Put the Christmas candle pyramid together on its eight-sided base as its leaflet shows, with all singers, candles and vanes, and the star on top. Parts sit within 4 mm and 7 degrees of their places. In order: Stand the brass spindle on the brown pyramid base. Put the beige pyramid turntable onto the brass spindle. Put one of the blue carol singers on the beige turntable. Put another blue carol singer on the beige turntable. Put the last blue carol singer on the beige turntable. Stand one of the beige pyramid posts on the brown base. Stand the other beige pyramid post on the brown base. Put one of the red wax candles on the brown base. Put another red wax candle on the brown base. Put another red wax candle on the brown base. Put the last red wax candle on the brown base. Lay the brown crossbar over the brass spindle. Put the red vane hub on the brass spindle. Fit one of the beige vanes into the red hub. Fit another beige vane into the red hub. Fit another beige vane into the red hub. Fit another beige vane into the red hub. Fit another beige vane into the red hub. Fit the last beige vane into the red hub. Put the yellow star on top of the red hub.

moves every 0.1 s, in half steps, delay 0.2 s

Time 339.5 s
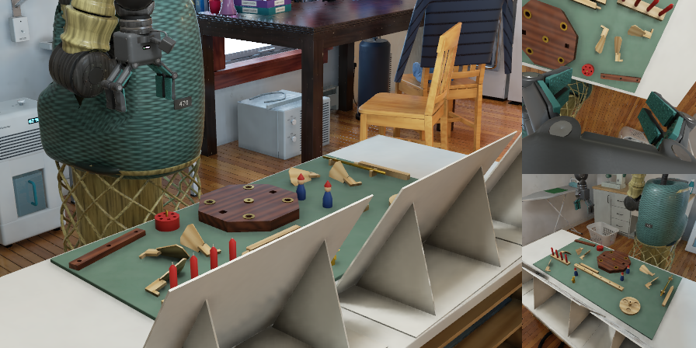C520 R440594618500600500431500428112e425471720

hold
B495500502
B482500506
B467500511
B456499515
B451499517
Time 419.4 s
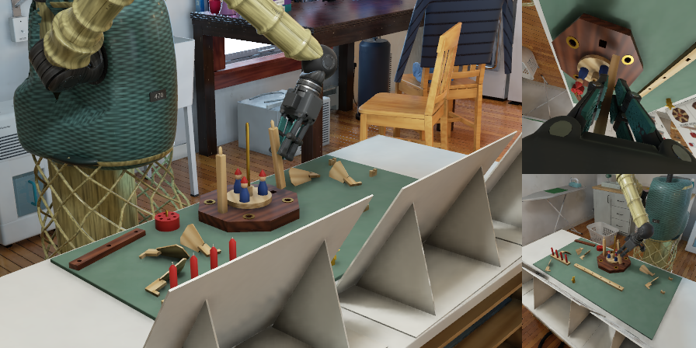C520 R513638676457580458571501430015e447515677

R482510509
R485506495
hold
hold
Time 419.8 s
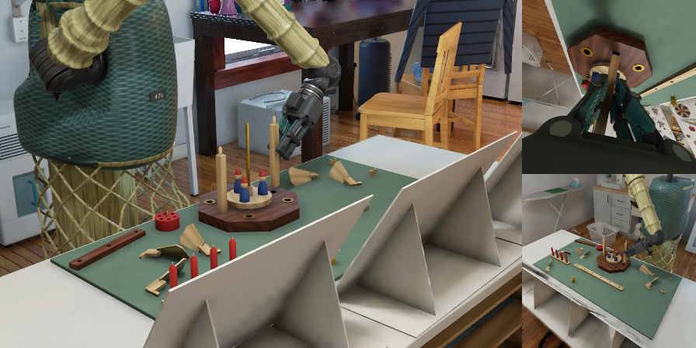C520 R511641685450571450571501430015e455517688

R503498501
hold
hold
hold
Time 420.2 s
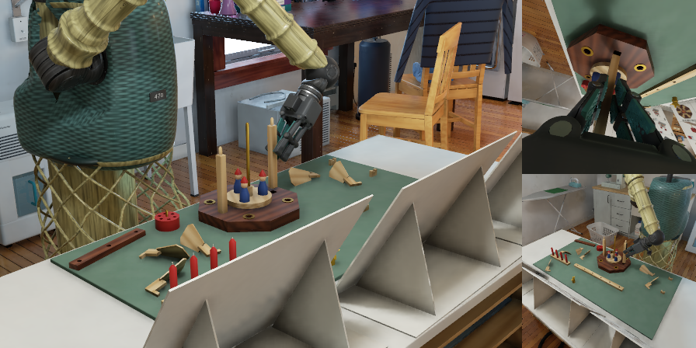C520 R511641684450572451571501430015e455517687

hold
R500500500
R499504498
R499508498
R499510498
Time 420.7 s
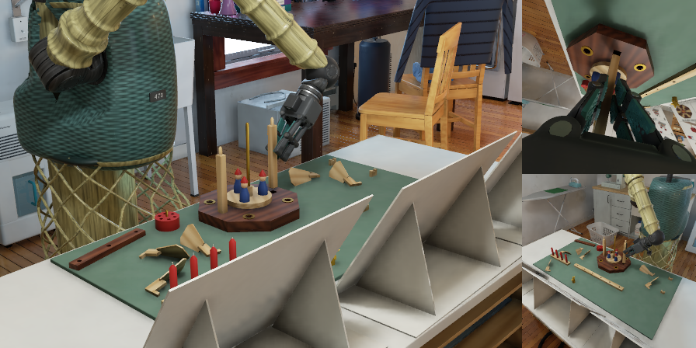C520 R511641684450572451571501430015e455517687

R500508500
hold
R500504500
R500508500
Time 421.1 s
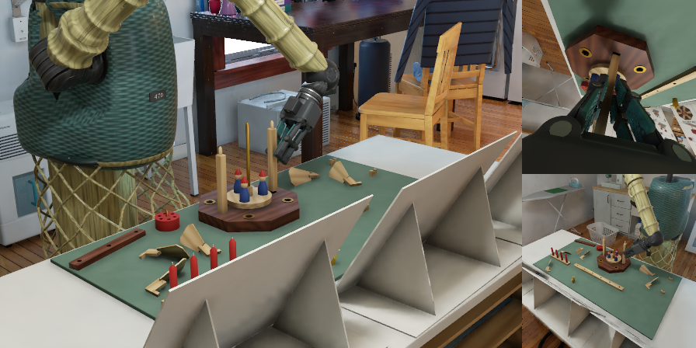C520 R510643683450571451571501430015e456518687

R500512500
R501512502
R500512500
R500510500
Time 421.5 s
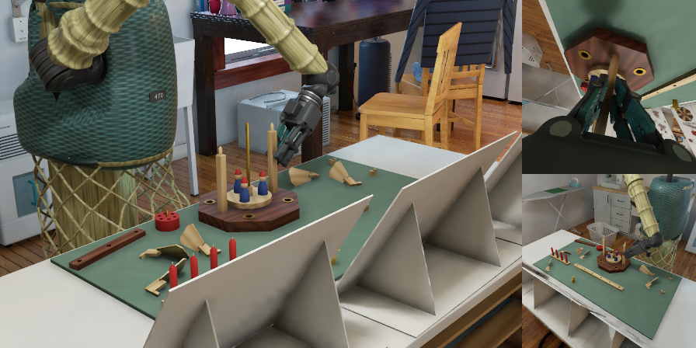C520 R510645683450572451571501430015e456519687

R500510500
R500510500
R500510500
R500508500
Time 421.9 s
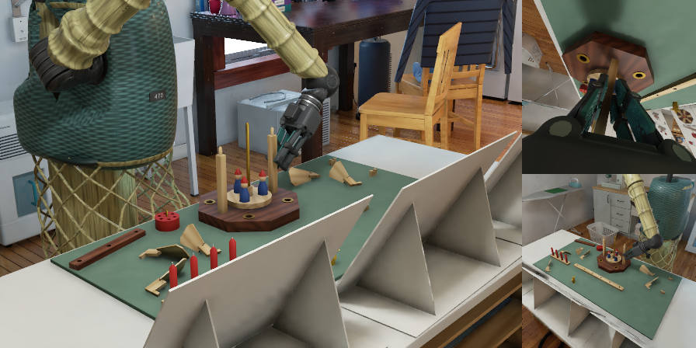C520 R510647683450572451571501430015e458520687

R498506501e501506491
Re499504492
R500502500
hold
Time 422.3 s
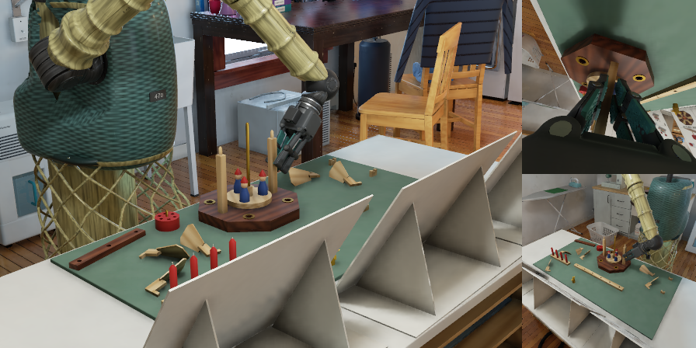C520 R510649683450572451571501430015e458521686

hold
R500502500502500499511
hold
hold
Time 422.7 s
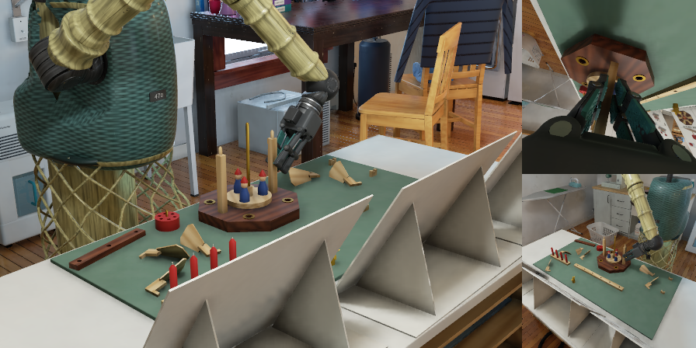C520 R510649683450571451571501430015e459522686

hold
hold
hold
R508486510
R518472518
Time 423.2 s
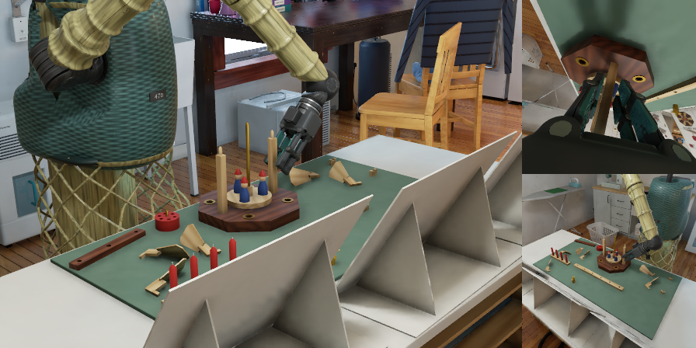C520 R510649683450572451571501430026e458522686

R524464527
R525466524
R533470506501498497500
R541478483504500494500e497504488
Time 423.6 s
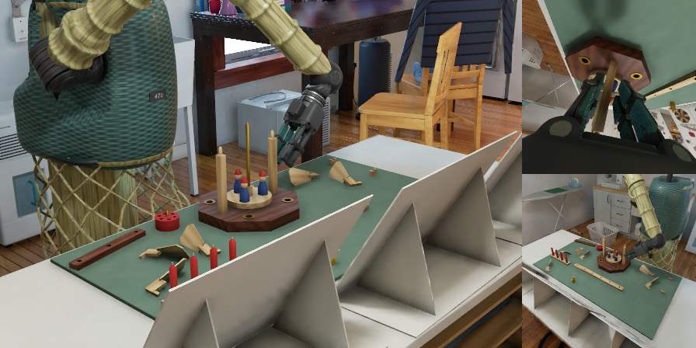C520 R514644687451572451571501429026e458520688

R547488450510500492500e488514460
R551496420514500488500e479522439
R546500403518500482500e468522427
R538500398520500481500e459522422
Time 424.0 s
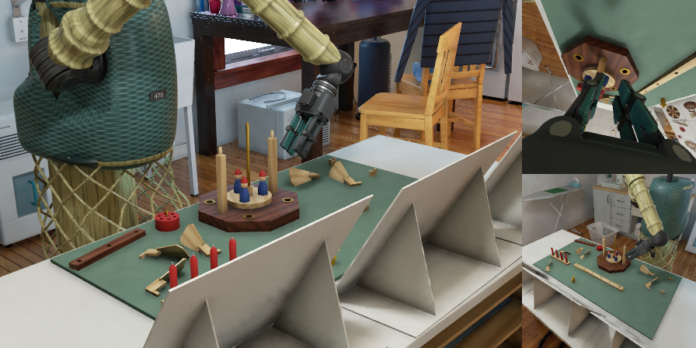C520 R522640683453575454571501430026e458521686

R528500395519500479500e450522417
R520502392519500479504e445524414
R511504390521498478500e435524412
R500504390522498476500e427526413
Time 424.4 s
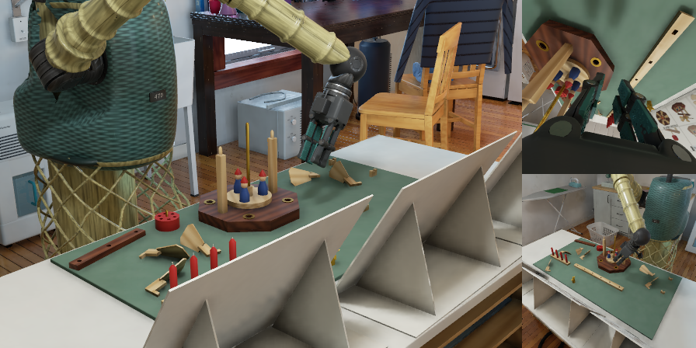C520 R531640662464587466571502429026e450526670

R488504392521500476500e422528415
R479504392521500478500e415532416
R470506396521500478500e413532421
R462508397519500479500e409536425
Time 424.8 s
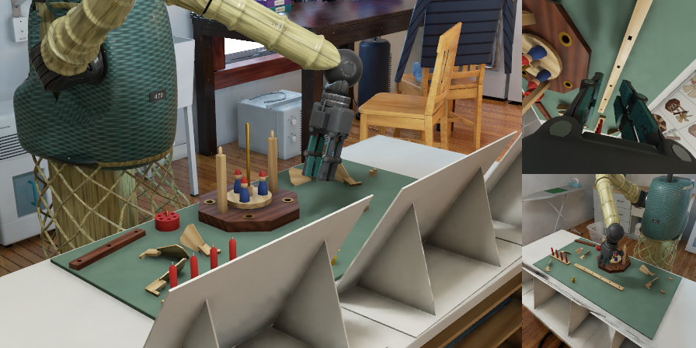C520 R531641638478596480571501430030e435532652

R453504402518500480500e407534432
R445504408515500483500e408534440
R436506414512500488500e415530451
R431508416508500492500e421524461
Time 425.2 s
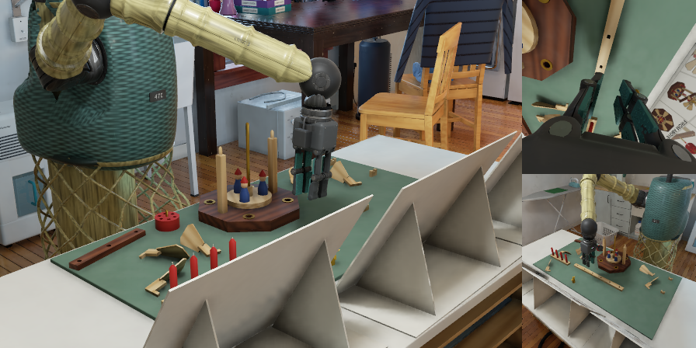C520 R523642616493600495571501430030e417539636

R427508422e427516470
R420506427e429512475
R422506437500500500500
R426508446
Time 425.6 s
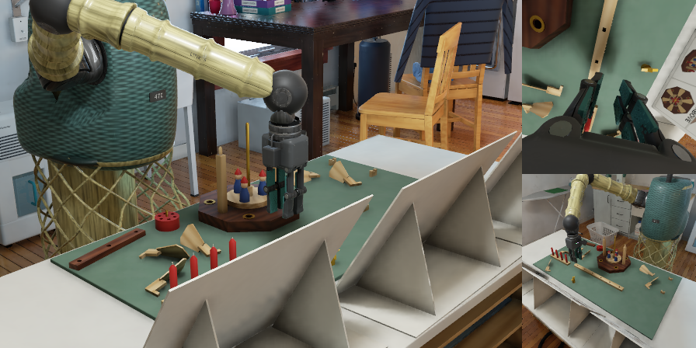C520 R508644597499600501571501430030e399544627

R438508459
R448506469
R464506480e468508491
R476506490
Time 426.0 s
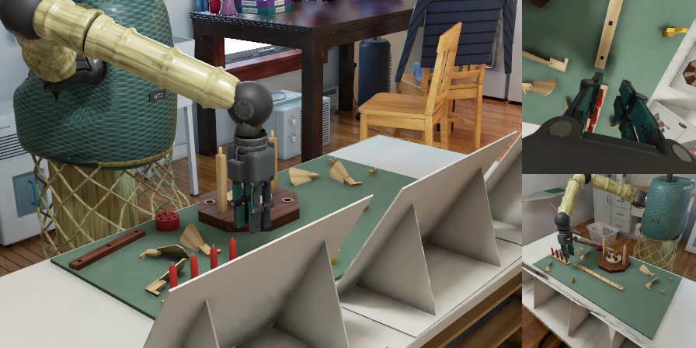C520 R492646585500600501571501430030e386546623

R490504496
hold
hold
hold
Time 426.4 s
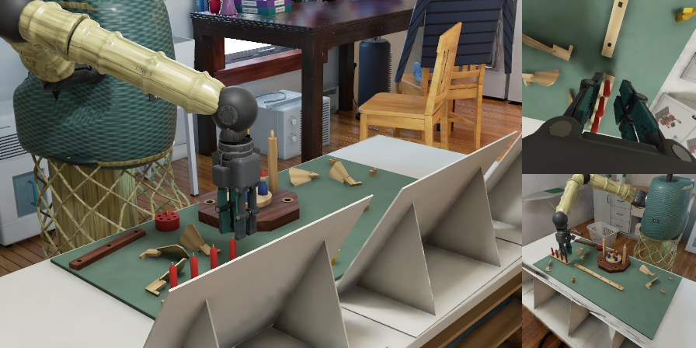C520 R486647582500600501571501430030e381547622

hold
R500504500
R501510502
R499520503
R499526503
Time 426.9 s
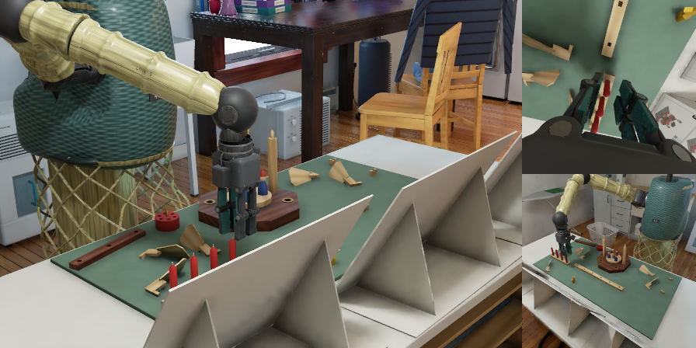C520 R486647582499600501571501430030e381547622

R501530502
R503530501499498498500
R501526502
R499522503500500500500
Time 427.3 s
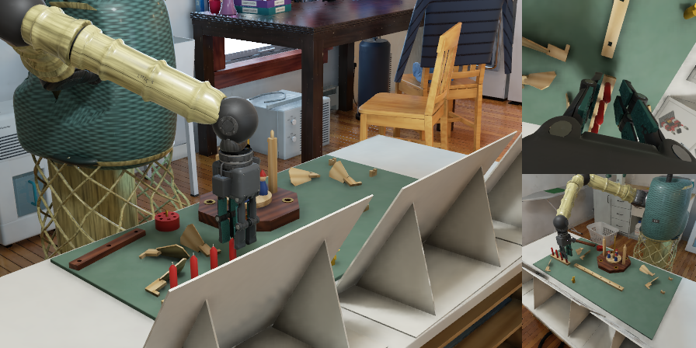C520 R486653582499600501571501430030e382549621

R500514500
R502508499
R501502502
hold
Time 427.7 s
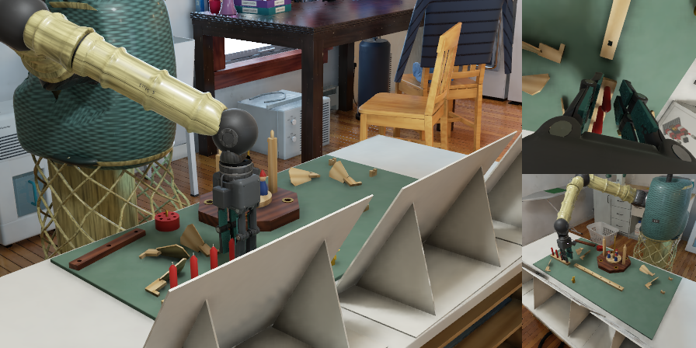C520 R486658582500600501571501430030e383551621

hold
R501498502500500500470
hold
hold
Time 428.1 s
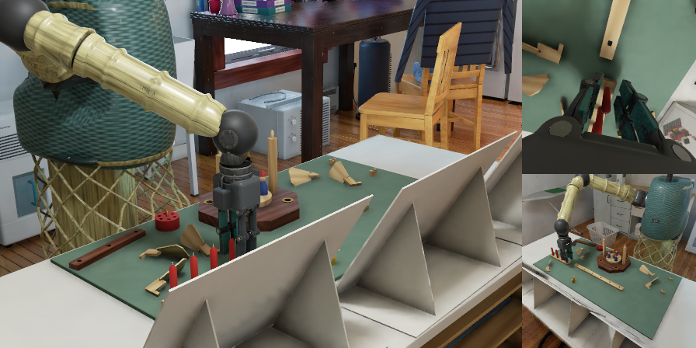C520 R486658582500600501571501430030e384551621

R500500500
hold
hold
R501480502e492498501
R502462506e488490503
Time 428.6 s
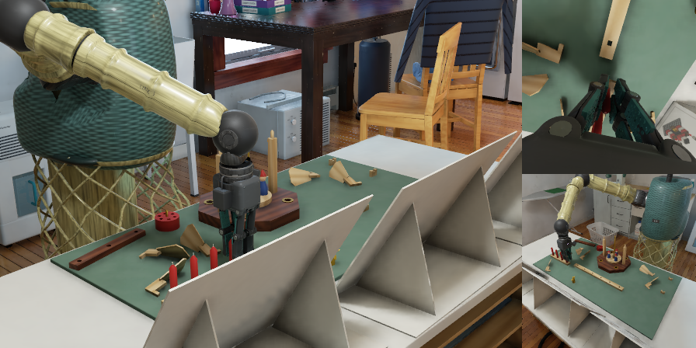C520 R486658582500600501571501430013e384551621

R504456524
R505464548
R508474577
R512482601499500503500
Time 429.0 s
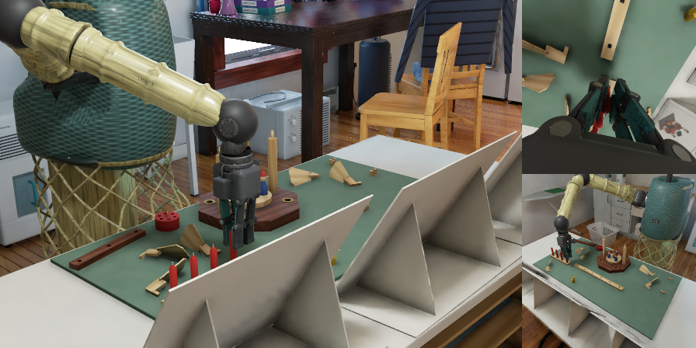C520 R487652584500600501571501430013e382549621

R514486613e507466517
R514490613e508472514
R512494612e513472516
R512496614501500502500e520470518
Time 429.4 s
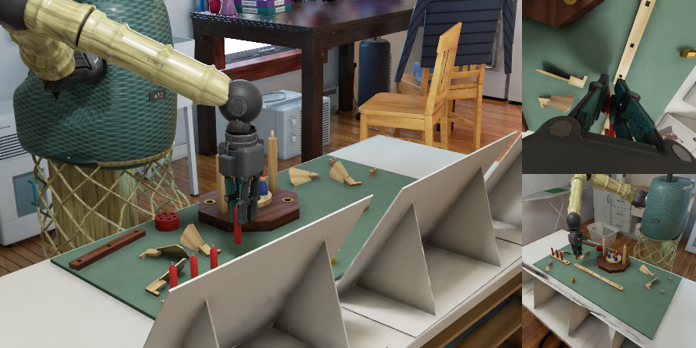C520 R489648604499600500571500430013e382541625

R514498607e527474517
R514500596e527476517
R511502580e523482514
R508504562e520488511
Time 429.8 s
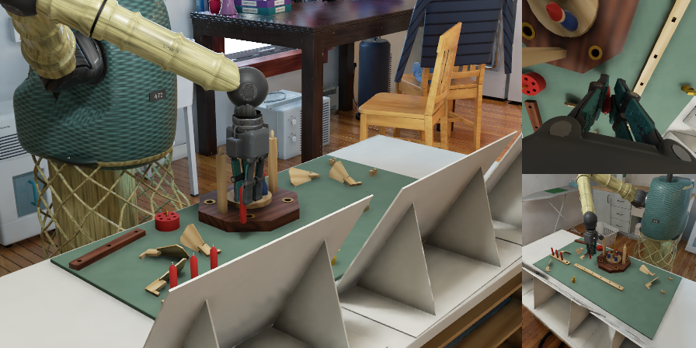C520 R492647628498600499571501430013e386534628

R505506543e516494507
R503508527e512498504
R501504513e507500501
R502502504e502502499
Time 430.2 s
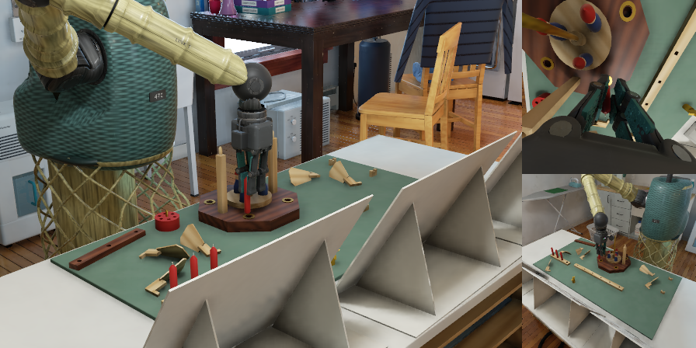C520 R494648642498600500571501430013e390531631

hold
hold
hold
hold
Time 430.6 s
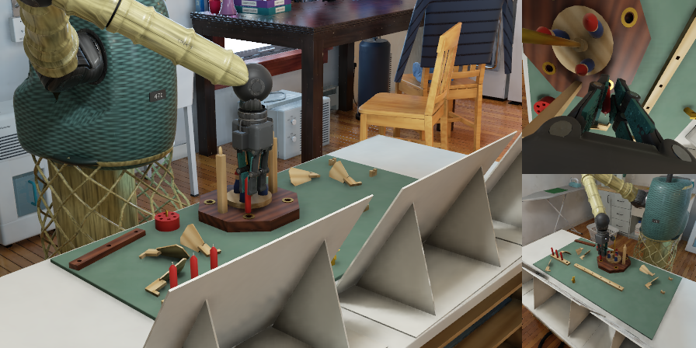C520 R494648643498600500571501430013e391531631

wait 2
R501502502
R500506500
R500510500
R500510500499500498500
R501506502
R501504502
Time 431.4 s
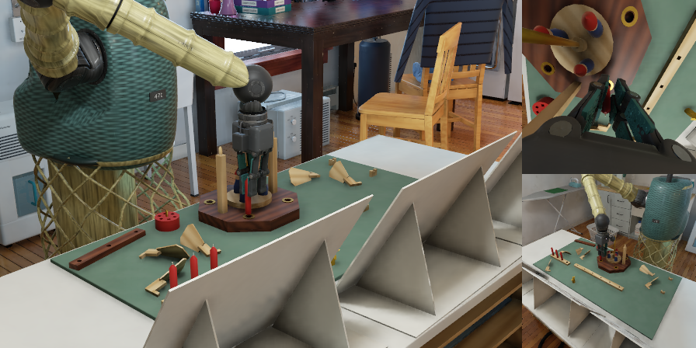C520 R494650643498600500571501430013e392532631

R500506500
R500510500
R500510500
R500512500
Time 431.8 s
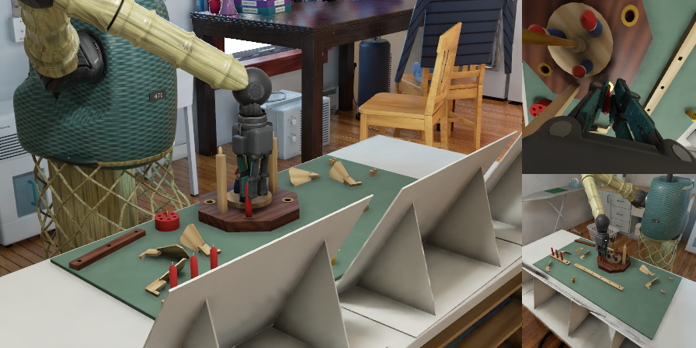C520 R494651643499600500571501430013e392532631

R500512500
R501510502
R501510502
R501508502
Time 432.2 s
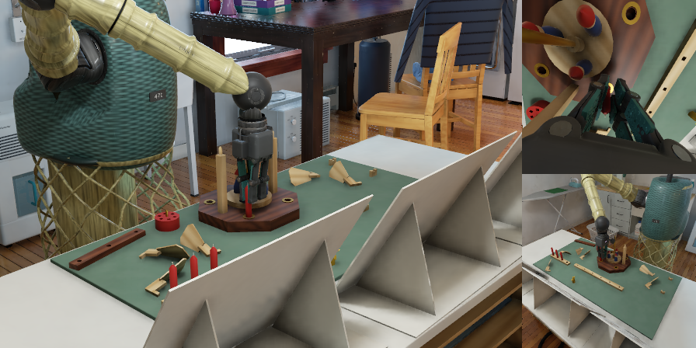C520 R494654643499600500571501430013e393533631

R500508500
R500508500
R500508500
R500506500
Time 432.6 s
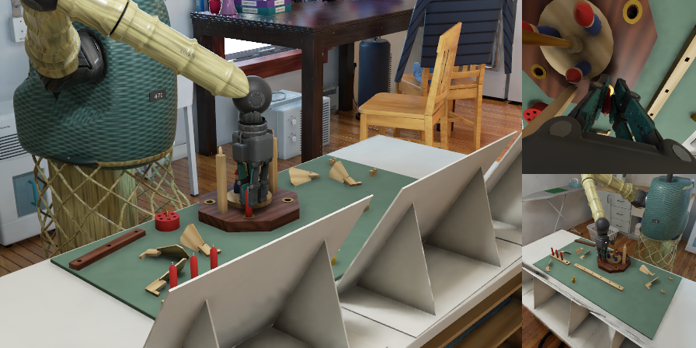C520 R494656643499600500571501430013e394533631

hold
hold
R500504500502500499500
hold
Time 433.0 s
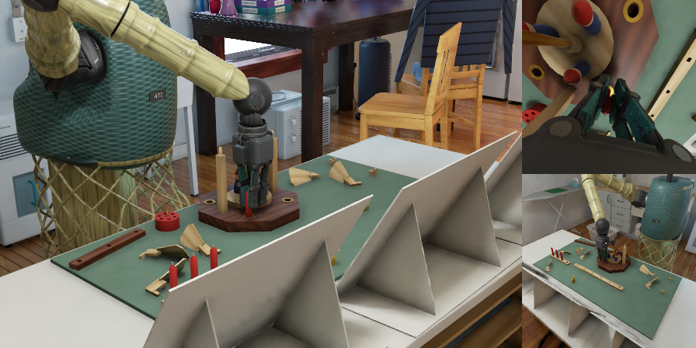C520 R494657643499600499571500430013e394534631

hold
R500500500500500500500
hold
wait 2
R500500500500500500511
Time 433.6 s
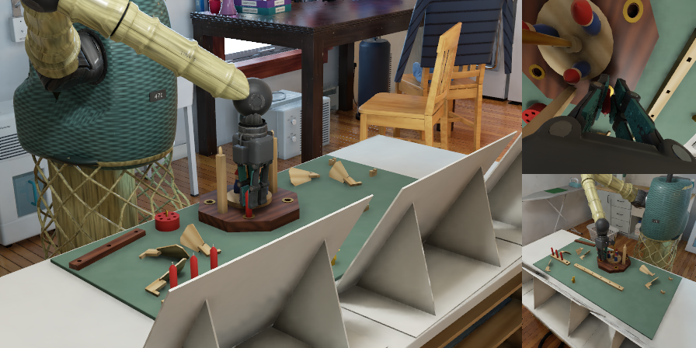C520 R494656643499600500571501430013e394534631

hold
hold
hold
hold
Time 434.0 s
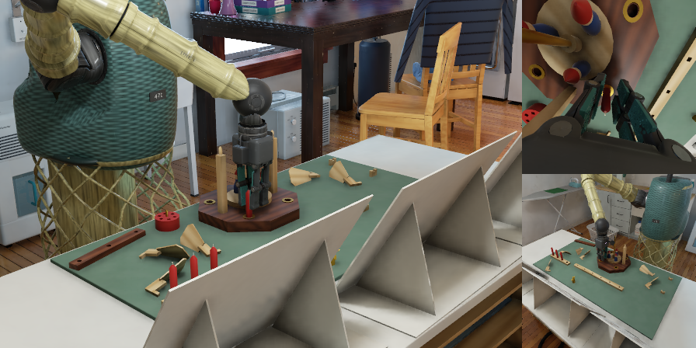C520 R494657643499600500571501430024e394534630

hold
hold
hold
R501484502
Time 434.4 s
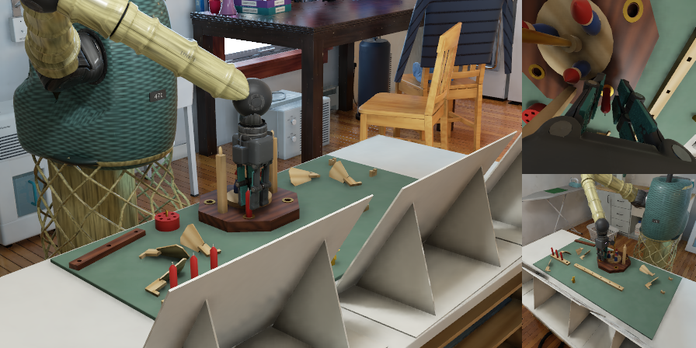C520 R494657643499600500571501430024e394534630

R500468500
R498456496
R495452487
R491456456e463498494
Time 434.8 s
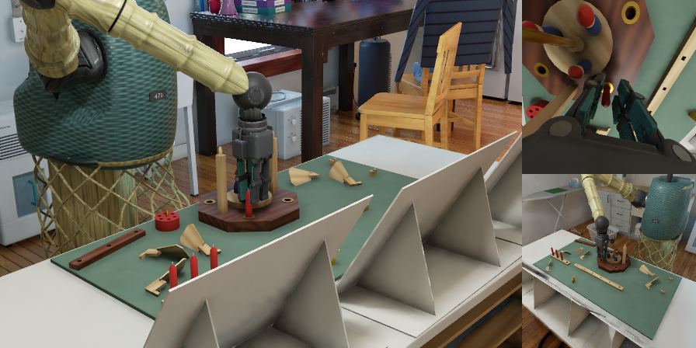C520 R494652643499600500571501430024e393532631

R482464425e455510486
R478474405e454516482
R477480401500500500506e458520483
R478486401500500500500
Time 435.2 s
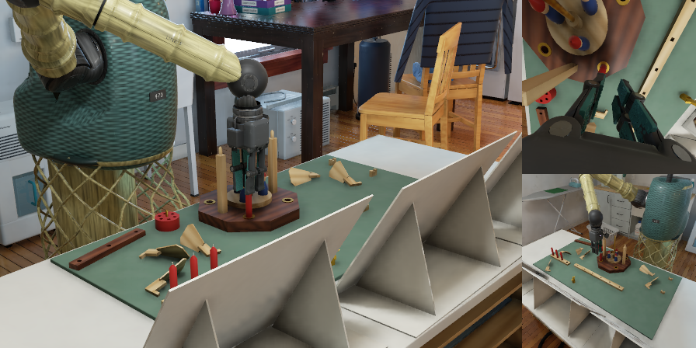C520 R491643631499600500571501430024e385531630

R478490401
R478494401
R476498400e479528485
R476502400500500500500e482532483
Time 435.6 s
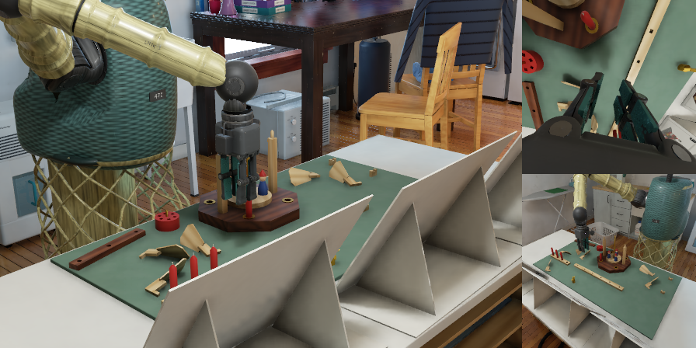C520 R486641609499600501571501430030e378536627

R477504401e490528487
R480508411e497526488
R483512423e502526488
R487514436
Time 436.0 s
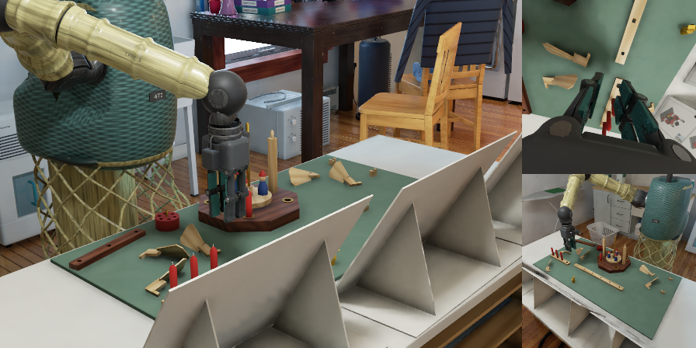C520 R481641588499600502571502430030e374542624

R488518451
R494518470
R497516486
R498510496
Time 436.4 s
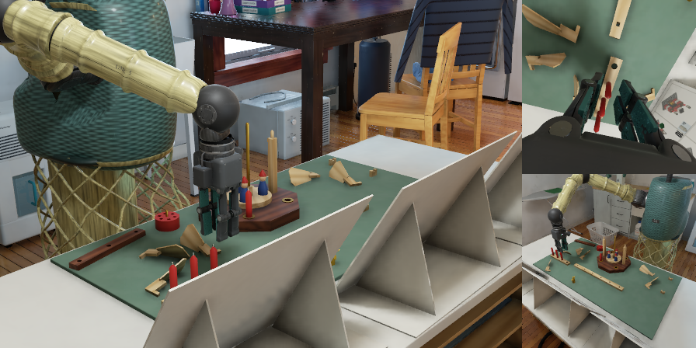C520 R478645575499600502571502430030e375547621

hold
hold
hold
hold
R501504502
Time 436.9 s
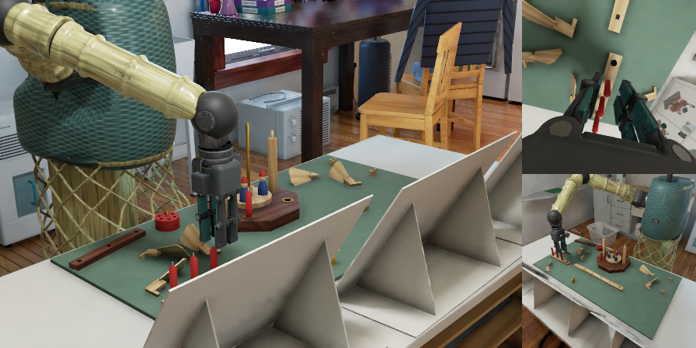C520 R477647573499600501571501430030e375548621

R503510501
R503518501
R500524500
R500530500497500499500
R501532502
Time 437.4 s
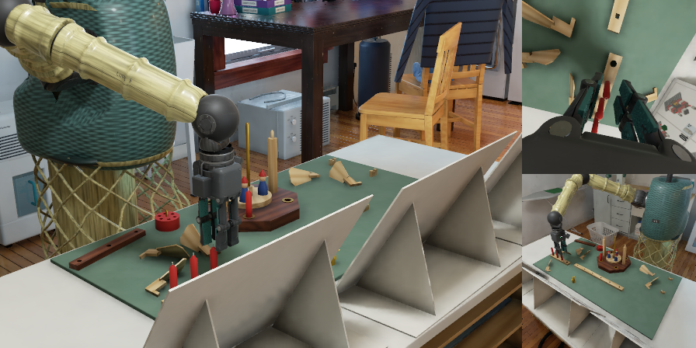C520 R478649573499600501571501430030e376549621

R501528502e501518493
R501522502
R500514500
R501508502
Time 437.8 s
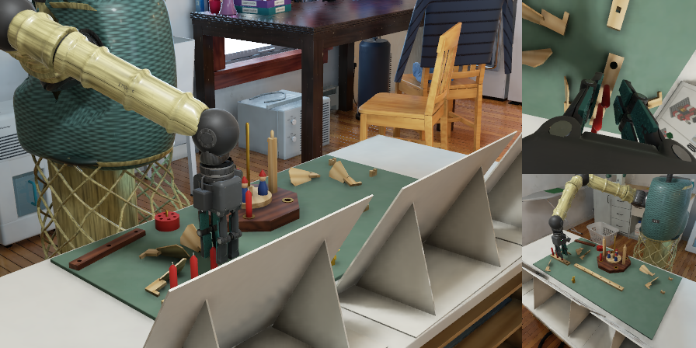C520 R478656573499600500572500430030e377552620

R501502502
hold
R500500500500500500470
hold
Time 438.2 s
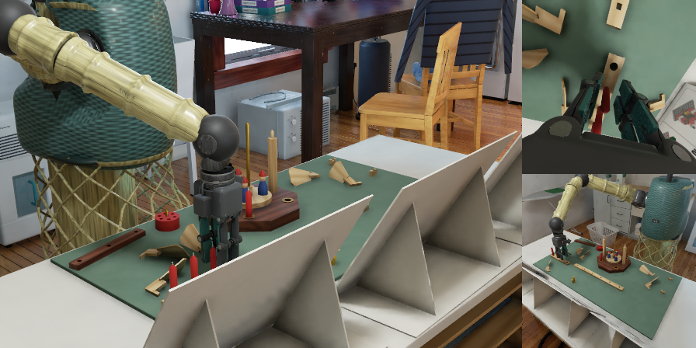C520 R478658573500600500571500430030e377553619

hold
hold
hold
hold
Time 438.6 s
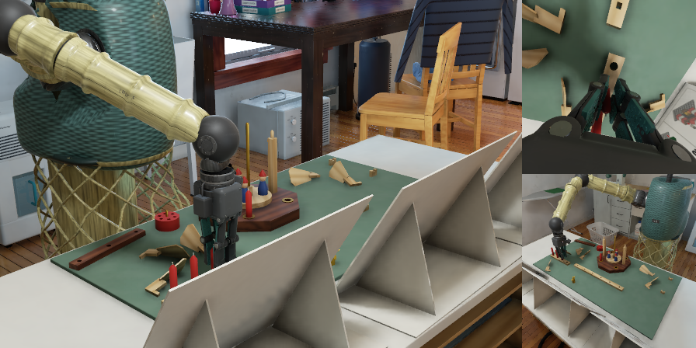C520 R478658573500600500571500430013e377553619

R501480502
R499460503
R490448508
R478446515
R454452534e434476508
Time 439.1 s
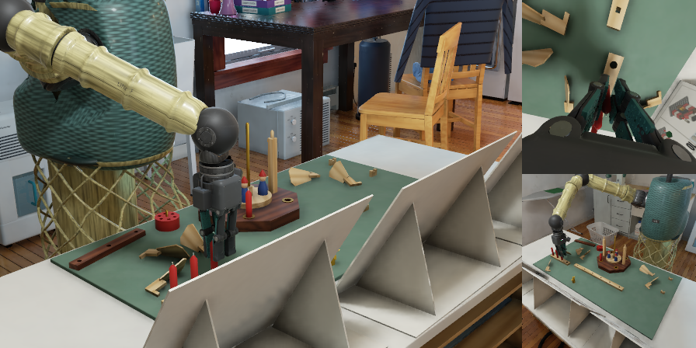C520 R477653574500600500571500430013e376551620

R433460552
R422470567
R424478577e404486514
R431486585e410496513
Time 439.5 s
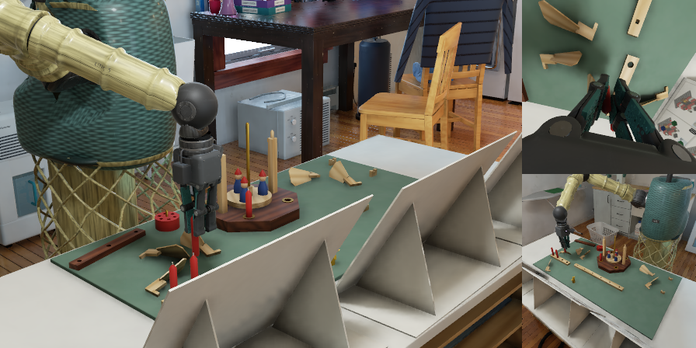C520 R466644582500600499571499430013e363545622

R439492588e419498514
R448496595e433498515
R458498602e445498514
R471502607503502501500e462496512
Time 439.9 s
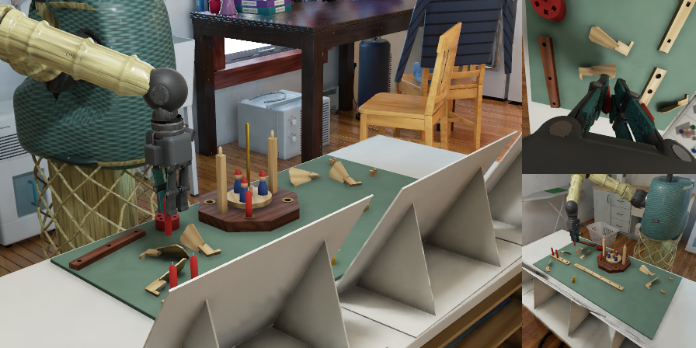C520 R452641600500600499571499430013e343543625

R482506609e482492509
R499508608503500501500e502486506
R512508608e523480503
R525510609e545472503
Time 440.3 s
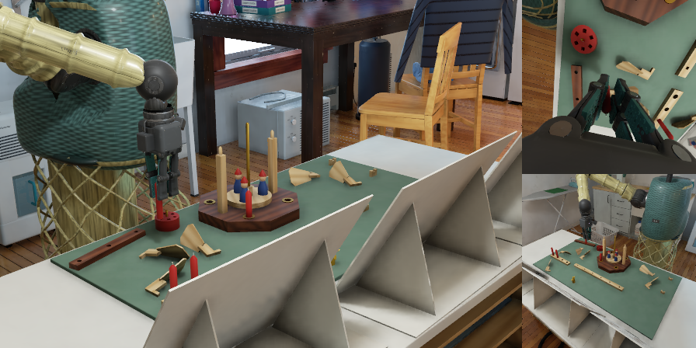C520 R447641622500600500571500430013e334542628

R536512604e564468502
R548514599e581466501
R555514592
R556516583
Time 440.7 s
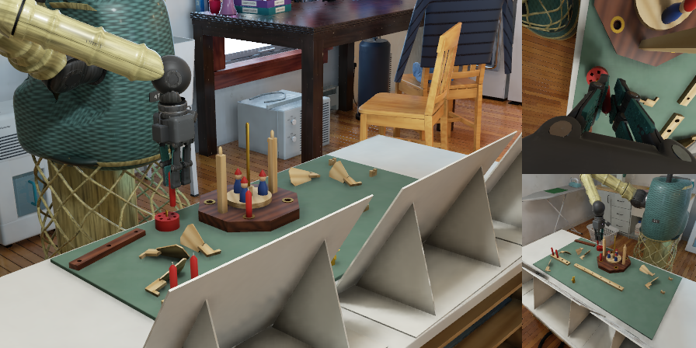C520 R453643645500600500571500430013e343536629

R555512570e587478505
R552512557504500498500
R544512543
R531510528
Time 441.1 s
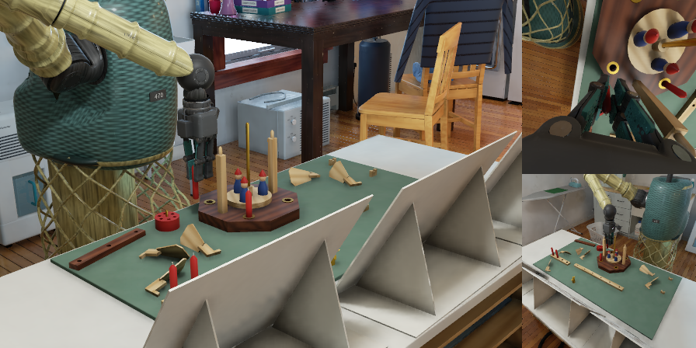C520 R465646661500600500571500430013e363529630

R520508518
R512504508
hold
hold
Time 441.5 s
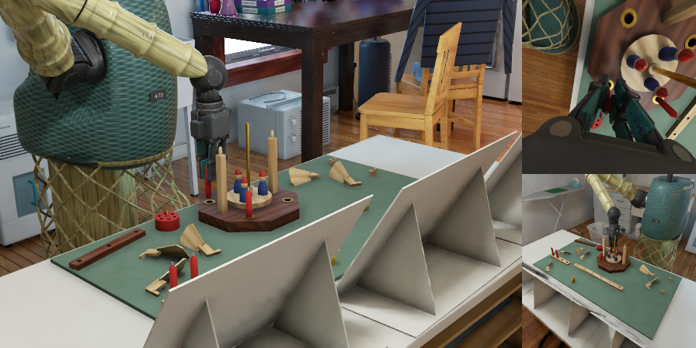C520 R471648667500600501571501430013e374527631

hold
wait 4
R501502502498500501500
R498506501497500499500
R498508501497500499500
